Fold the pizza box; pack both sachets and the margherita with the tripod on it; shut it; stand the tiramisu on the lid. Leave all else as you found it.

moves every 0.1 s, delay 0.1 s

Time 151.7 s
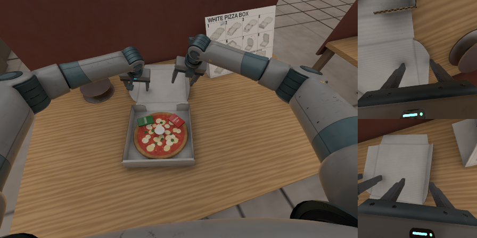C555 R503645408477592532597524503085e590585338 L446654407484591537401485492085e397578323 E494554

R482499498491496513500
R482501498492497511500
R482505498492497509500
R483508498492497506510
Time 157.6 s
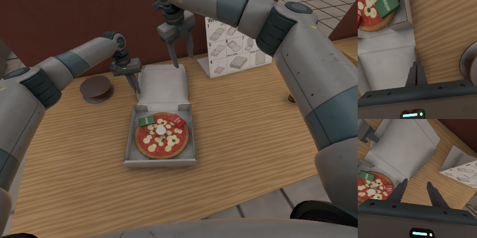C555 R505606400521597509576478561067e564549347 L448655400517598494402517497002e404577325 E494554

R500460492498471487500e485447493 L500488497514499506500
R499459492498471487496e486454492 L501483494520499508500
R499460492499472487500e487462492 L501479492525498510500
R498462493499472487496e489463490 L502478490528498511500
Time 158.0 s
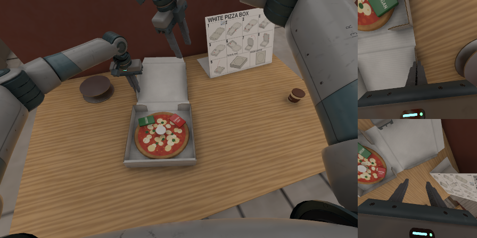C555 R505592398532593518544469584060e559529345 L448650399508599513400509498002e395575321 E494554

R497462496499472487500e487466490 L503477487530497511500
R494460501498472488500e484470490 L504477485532495512500
R487465515499478490500 L504478482533494512500
R479472530499486494500 L505480481534493511500
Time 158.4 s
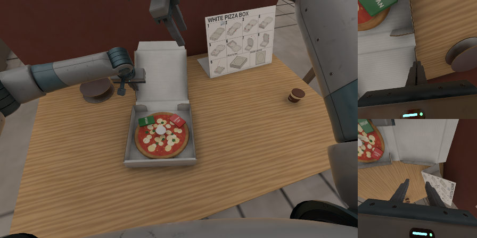C555 R503577397539587529506466594056e555516342 L448642395492586550400495493002e383574316 E494554

R482484529500494497500 L504481481533492510500
R490492517 L503484481531491508500e514525500
L503486483527491507500
L504489484522493505500
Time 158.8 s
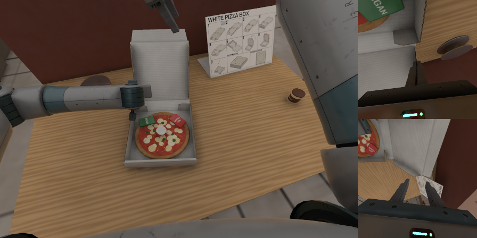C555 R498572406540586532497467594056e544514340 L449636388476557579403489479002e384582313 E494554

L503492489514495504500
L501496494507497502500
hold
hold
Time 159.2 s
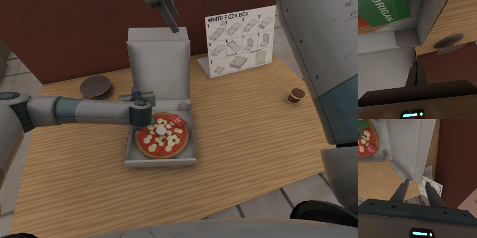C555 R497572406540586532497466594056e544514340 L450634385470543585405490471002e388588314 E494554

hold
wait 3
R502499499
hold
hold
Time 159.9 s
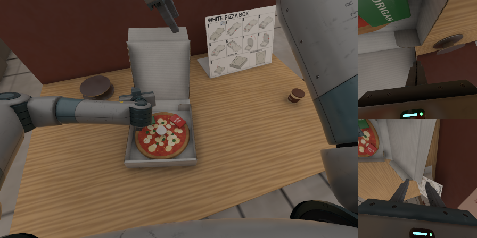C555 R498572406540586532497466594056e544514340 L450634385470543585405490471002e388588314 E494554

hold
R501510503
R500520507500499500500
R500528510
R501528510
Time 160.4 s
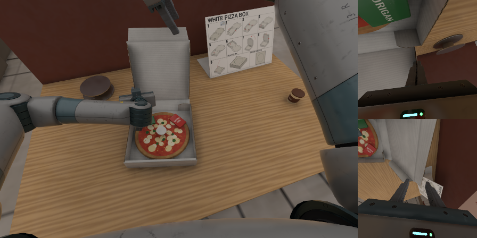C555 R498575408540586532497466594056e544516341 L450634385470543585405490471002e388588314 E494554

R501520505
R501510498
R501503491
R502502488500500500484
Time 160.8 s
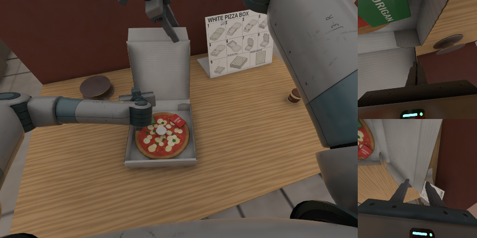C555 R497584410540586532496466594056e543521342 L450634385470543585405489471002e388588314 E494554

R502502490
R501502492
hold
hold
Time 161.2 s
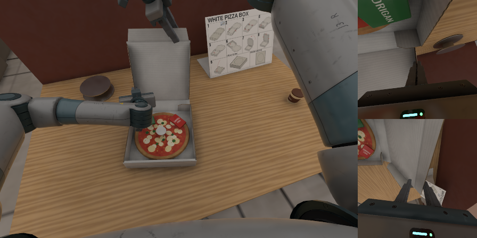C555 R498584408540586533497466594041e545520342 L450634385470542586405490471002e388588314 E494554

hold
R500502497499500500460
hold
hold
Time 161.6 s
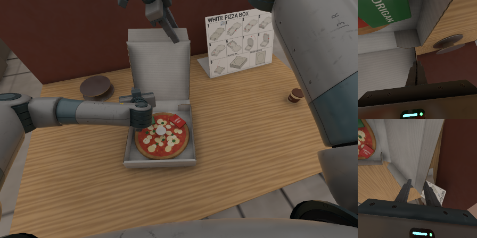C555 R498584407540586533497465594030e545520342 L450634385470542586405489471002e388588314 E494554

hold
hold
hold
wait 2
R501500498 L501498500501500500532
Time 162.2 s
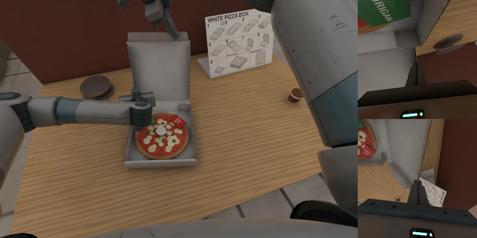C555 R498584407540586532496466594002e545521342 L450634385470543585405489471002e388588314 E494554

hold
hold
hold
R501500498504500501500 L501495488499500500500
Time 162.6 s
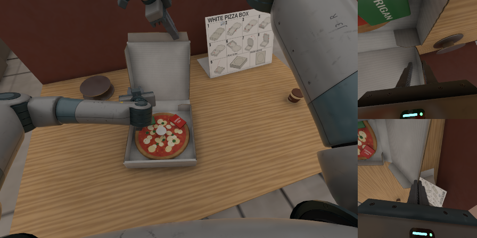C555 R498585407540586532496467594002e545521342 L450634385470542585405490471034e388588314 E494554

R501500497511500501500 L503487470497499500500e498498500
R501501497519500501500 L491484463492499500510e487490496
R501502498526499501500 L469488472486500500500e467479486
R501505500531499501500 L449491486479499497506e450468476
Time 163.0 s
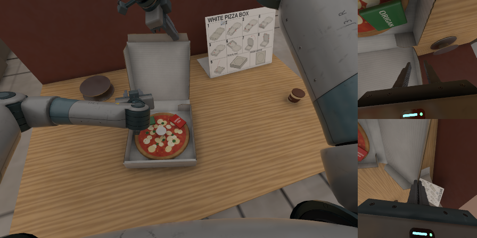C555 R498585406539580545497452588002e548519342 L448630376469548582405488472044e387587313 E494554

R500507503533499501500 L443488494475498492500e444460470
R500509507533500501500 L453479498474496485500e451458471
R501511510531500501500 L471470500476495478500e462462475
R502513513530500501500 L486463502479493473503e472467480
